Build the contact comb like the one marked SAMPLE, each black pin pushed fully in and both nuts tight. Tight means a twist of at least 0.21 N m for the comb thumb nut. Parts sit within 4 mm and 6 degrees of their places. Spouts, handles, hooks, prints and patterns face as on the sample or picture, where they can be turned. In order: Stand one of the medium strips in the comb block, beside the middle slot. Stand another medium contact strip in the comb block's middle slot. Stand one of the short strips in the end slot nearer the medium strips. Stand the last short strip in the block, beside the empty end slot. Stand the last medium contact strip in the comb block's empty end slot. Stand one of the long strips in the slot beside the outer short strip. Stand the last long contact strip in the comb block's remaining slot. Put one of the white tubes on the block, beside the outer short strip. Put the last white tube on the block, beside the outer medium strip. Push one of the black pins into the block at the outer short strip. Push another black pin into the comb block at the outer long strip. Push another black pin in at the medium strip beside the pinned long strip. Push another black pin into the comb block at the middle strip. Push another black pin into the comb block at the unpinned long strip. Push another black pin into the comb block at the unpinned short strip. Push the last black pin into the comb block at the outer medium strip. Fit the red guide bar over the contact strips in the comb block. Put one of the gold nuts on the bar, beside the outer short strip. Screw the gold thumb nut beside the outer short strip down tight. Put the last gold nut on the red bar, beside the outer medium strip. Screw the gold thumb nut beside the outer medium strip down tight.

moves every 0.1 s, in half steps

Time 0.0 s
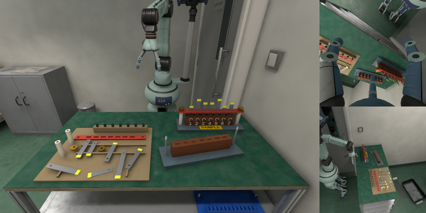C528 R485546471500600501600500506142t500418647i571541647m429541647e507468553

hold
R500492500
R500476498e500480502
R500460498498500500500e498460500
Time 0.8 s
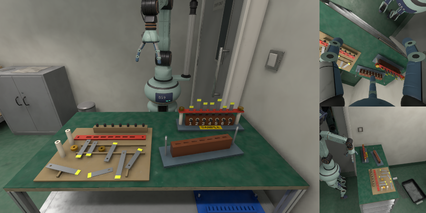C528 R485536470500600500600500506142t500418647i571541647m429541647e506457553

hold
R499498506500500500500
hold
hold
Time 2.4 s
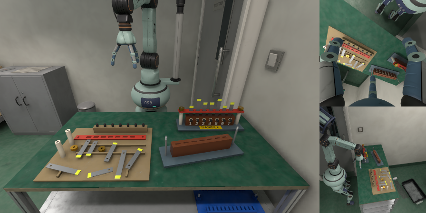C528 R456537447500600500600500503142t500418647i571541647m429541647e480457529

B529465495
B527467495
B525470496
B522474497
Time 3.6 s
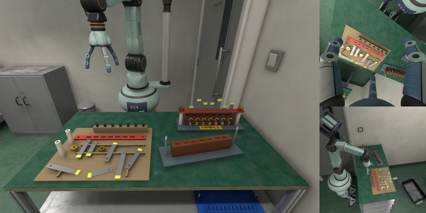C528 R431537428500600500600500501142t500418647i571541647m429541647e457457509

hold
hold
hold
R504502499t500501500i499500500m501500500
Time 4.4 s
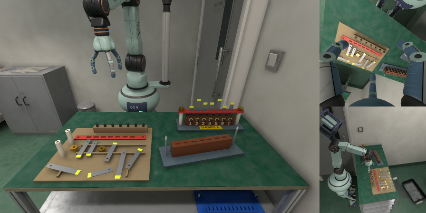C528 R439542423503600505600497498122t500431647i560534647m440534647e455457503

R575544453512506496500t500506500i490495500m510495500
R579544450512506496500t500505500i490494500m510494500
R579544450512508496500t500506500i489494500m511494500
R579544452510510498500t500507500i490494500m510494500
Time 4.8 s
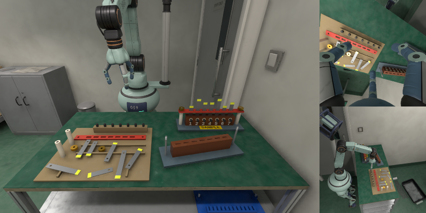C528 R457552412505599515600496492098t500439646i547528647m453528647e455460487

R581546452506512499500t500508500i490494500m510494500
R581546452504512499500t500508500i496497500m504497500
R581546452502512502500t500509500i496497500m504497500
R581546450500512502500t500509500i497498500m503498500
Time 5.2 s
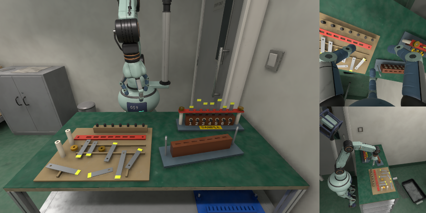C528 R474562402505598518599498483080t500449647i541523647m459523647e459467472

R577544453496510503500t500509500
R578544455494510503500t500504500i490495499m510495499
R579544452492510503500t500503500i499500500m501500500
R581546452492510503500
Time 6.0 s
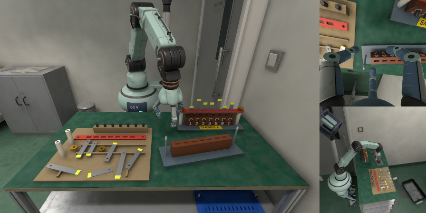C528 R509582381502599510595502467072t500456647i538522647m462522647e477485450

R569550452488504502500
R560550456484498503500
R541548467486496500500
R521544480490496500500
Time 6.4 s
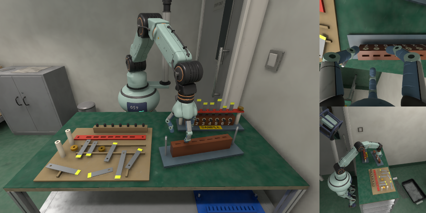C528 R521593372500600501595500468072t500456647i538522647m462522647e485495443

R507526491
hold
hold
hold
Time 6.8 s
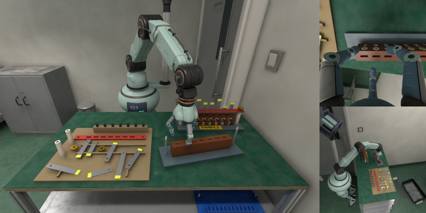C528 R521595372500600500595500469072t500456647i538522647m462522647e486497442

R493518497
R487538492500502502500
R491554493
R498560498500500500500
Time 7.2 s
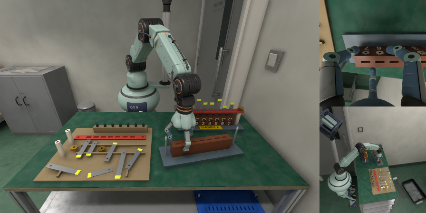C528 R519604371499600500595501468072t500456647i538522647m462522647e487500440

R498552500
R500538498
R504520485
R505510471
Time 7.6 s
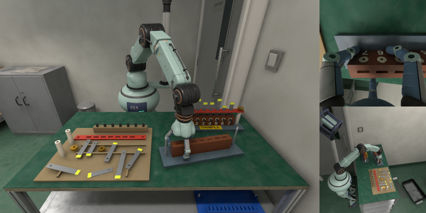C528 R520611369500600500595500468072t500456647i539522647m462522647e488505437

R507504466500498500500
R508502462498496498500
R508502452498490498500t500505500i495501500m503498500
R507502444496484499500t500512499i488499499m509494499
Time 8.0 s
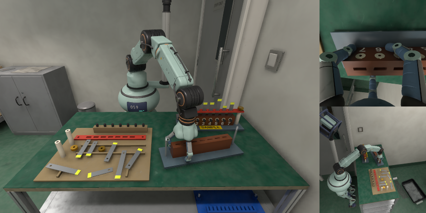C528 R521612366499600502595502469078t500447647i543516646m463521647e489512434

R508502440496482499500t500521497i479496496m517490495
R512502439496480499500t500530494i469491491m525486491
R513502441495478497500m519489492
R515502443495480497500t500525496i474496494m506496498
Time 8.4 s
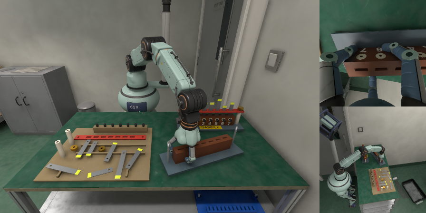C528 R522612360499600502597502477056t500451646i538509645m483510641e490519431

R513500455t500518498i484503498m495503503
Rt500514499i488506500m491505504
R505502481t500511499i491508500m489506504
R501502496t500509500i493509501m489506503
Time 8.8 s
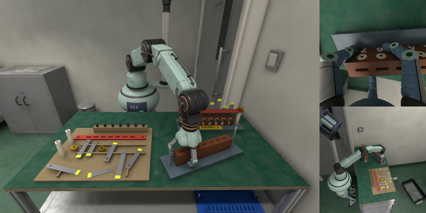C528 R523612358499600502598501480062t500452646i539510645m476514644e490521431

R499502506t500507500i494509501m491504502
R496502515498494498500t500504500i496509501m493503501
R498500512i498507500m495503500
Rt500501500
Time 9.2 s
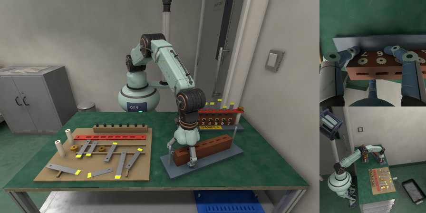C528 R522612360500600500598500482066t500457647i535519646m466519646e489515432

Rt500499500i503504500m495503500
Rm496502501
R500498500i502502501
R500486500i501500500
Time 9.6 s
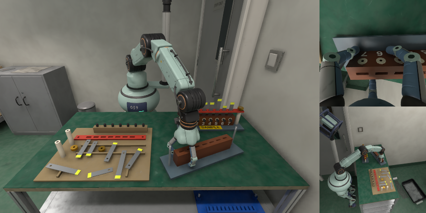C528 R522612360500600500598500483071t500456647i538522646m462522647e489515433

R500472500
R500454500
R500442500
R500436502496502503500
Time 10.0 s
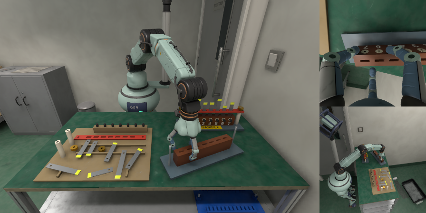C528 R522601360500600499598500482072t500456647i538522646m462522647e488511434

R497436505493502507500
R487434504487496508500
R476436502481492505500
R463452496481490505500
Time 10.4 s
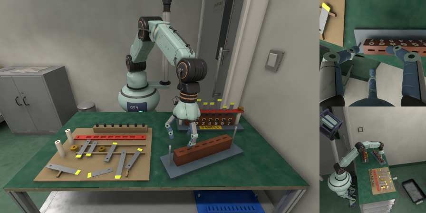C528 R518587360496599488599503486072t500456647i538522646m462522647e486499441

R454468491483490505500
R458478491486492502500
R467478495490494502500
R484488499
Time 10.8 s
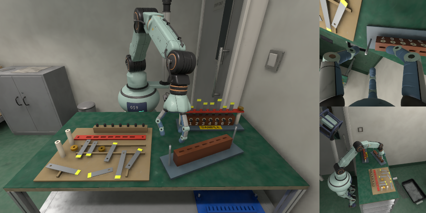C528 R510582359495597478600503491072t500456647i538522646m462522647e481490446

R494496499
hold
R500500500
hold
Rt500494502i505503502m495503501
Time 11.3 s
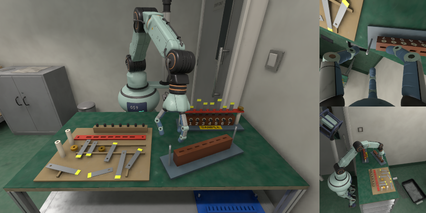C528 R509582359494597478599504491072t500456647i538522646m462522647e481490446

Rt500485503i516509503m485509503
Rt500473502i525515502m475515501
Rt500468498i524514499m474515498
Rt500479498i519511497m481511497
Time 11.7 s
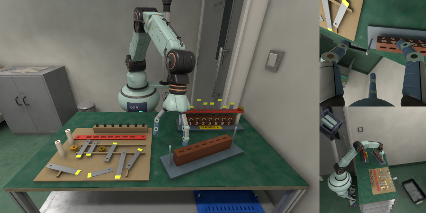C528 R509582359494597479599504491132t500425648i563536649m436537648e481490446

Rt500488498
Rt500495498
Rt500497499
Rt500505500i495497500m505497500
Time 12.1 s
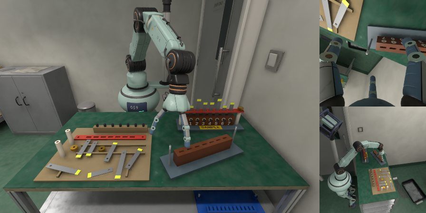C528 R509582359494597479599504491142t500417646i570541647m429541647e481490446

R498498500500496502500t500515500i490494500m510494500
R496498501500492502500t500513500i490494500m510494500
R496500503500488502500t500509499i491495499m509495499
R494500503500486502500t500505500i491495500m509495500
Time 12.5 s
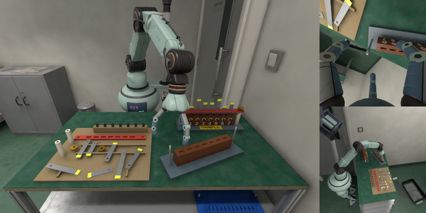C528 R509582359494597478600505496121t500432647i559534647m441534647e481489446

R492500501502484502500t500505500i491495500m510494500
R490500504503482504500t500505500i490494500m510494500
R488502504501480504500t500507500i490494500m510494500
R487500506501480504500t500508500i490494500m510494500
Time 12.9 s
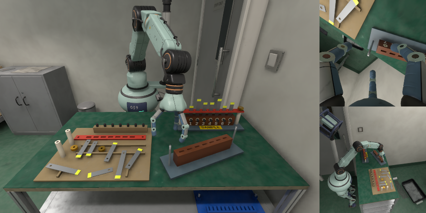C528 R506582360495598479599508512096t500440647i546527647m454527647e479488447

R483500507503480504500t500508500i490494499m510494499
R481500507503478504500t500508500i490494495m510494495
R481500505502478502500t500508500i490494491m510494491
R479500506502480502500t500509500i488493487m512493487
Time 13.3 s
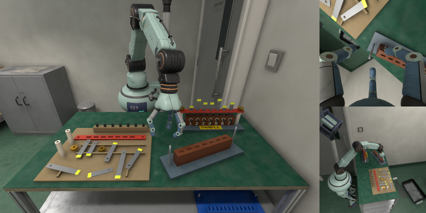C528 R503582361496598480596509526072t500448647i535520642m465520642e477486448

R477502508503480504500t500511495i490494490m510494490
R477502508503478504500t500512492i490495494m510495494
R477502508503480504500t500512488i493496498m507496498
R477504508503480504500t500513490
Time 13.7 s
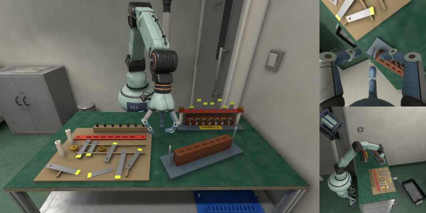C528 R497583363497598481590511543041t500465637i522513633m478513632e474485449

R477506506502478502500t500510494
R475510506503478504500t500507497
R474512504501480504500t500505499
R476514504501480504500t500498502i498499500m502499500
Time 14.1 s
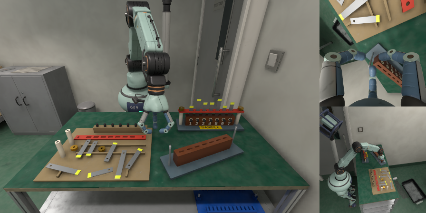C528 R492585364498598482581512557033t500474633i521512632m479512632e472484449

R475516506503480504500t500499501i492495496m508495496
R472518505503478504500t500503499i500500501m500500501
R474520504501480504500i502501501m498501501
R474524504501480504500t500503499
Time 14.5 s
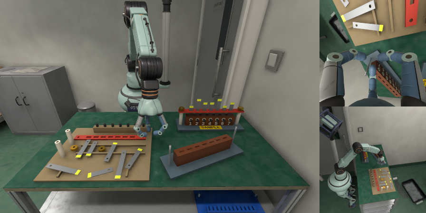C528 R486589365498599483571513570029t500476632i519511632m481511632e470484449

R472526503503480504500t500501500
R470528503503480506500
R474528502503478506500
R476528502503478504500
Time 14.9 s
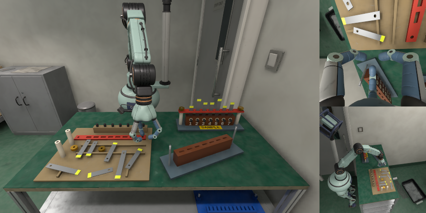C528 R480595366497599485558514581031t500477633i520512633m480512632e467485446

R478528502503480504500
R480524503501480506500
R482522503501480506500
R484522503503482504500
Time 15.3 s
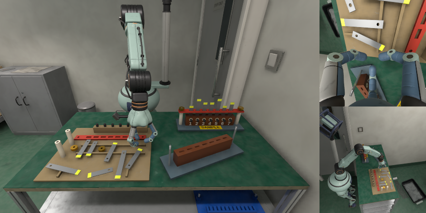C528 R476601366496599486544514589031t500477633i520512633m480512632e466487444

R488526502503484504500
R490528502501486504500
R494528501501490504500
R498526500
